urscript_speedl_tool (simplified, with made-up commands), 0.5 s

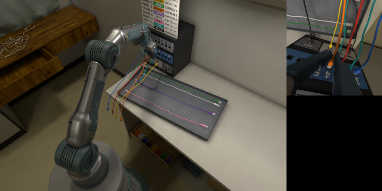R -9 782 986, 23 94 26, -72 -2 69, 10. Base. Camera 1681, -7 77 64, 100 9 0

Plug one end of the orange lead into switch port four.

speedl(in_tool([-0.005, -0.001, 0.002, 0.00, 0.00, 0.00]), a=5)
rq_move(254)
set_base([0.000, 0.000, 0.000])
